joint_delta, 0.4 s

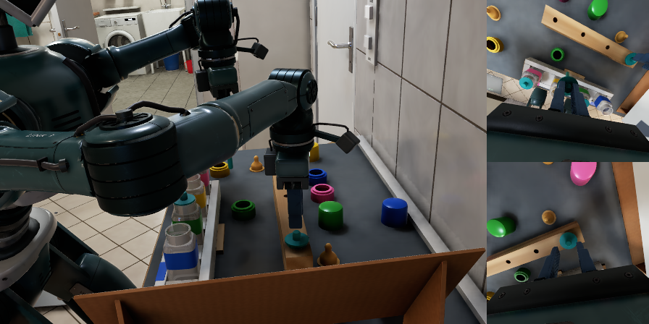R joints 97 32 -94 91 -85 89 -112, 495 -131 138, 0 0 -100, -16 -99 0, 33. L joints 104 25 -82 107 105 -99 94, 384 51 238, 2 -1 -100, 18 -98 1, 13. Torso joints 304. Base. Camera 434 -766 509, -3 92 -39, 100 -1 -8

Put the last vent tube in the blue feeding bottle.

R500501500501500500500500 L516514531650558517660498 B500500500
